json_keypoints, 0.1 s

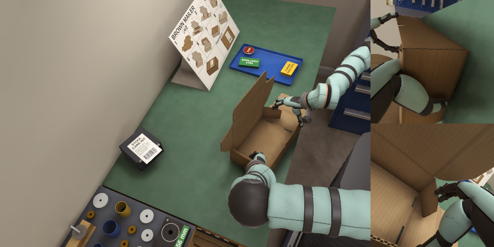R 396 -133 71, 4 6 -100, 96 -29 2, 81, tips 13 -22 96, 19 97 100, 2 94 104. L 440 88 23, 57 -6 -82, 10 100 -1, 16, tips 15 -22 104, 16 -51 105, 3 -51 102. Base. Camera 247 565 996, 41 -43 -81, -83 -54 -13
{"right": {"points": [391.6, -139.6, 191.1, 348.0, -118.5, 70.3, 444.3, -147.4, 72.4], "thumb": [13.2, -22.0, 96.3], "index": [19.4, 97.4, 99.8], "middle": [2.5, 93.6, 103.6]}, "left": {"points": [371.8, 95.7, 121.4, 441.7, 106.4, 22.8, 438.1, 70.1, 23.1], "thumb": [15.2, -21.7, 104.1], "index": [16.3, -50.9, 105.1], "middle": [3.3, -50.6, 102.1]}, "base": [0.0, 0.0, 0.000]}

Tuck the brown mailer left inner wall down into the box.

{"right": {"points": [393.8, -139.7, 187.6, 348.0, -118.3, 67.8, 444.3, -147.2, 67.9], "thumb": [12.4, -21.4, 96.6], "index": [17.9, 93.3, 101.7], "middle": [3.5, 91.6, 103.7]}, "left": {"points": [371.0, 98.7, 118.4, 441.7, 107.3, 20.1, 437.7, 70.8, 20.9], "thumb": [14.2, -22.8, 103.2], "index": [16.3, -54.9, 105.1], "middle": [3.3, -53.6, 102.1]}, "base": [0.1, -0.2, -0.001]}
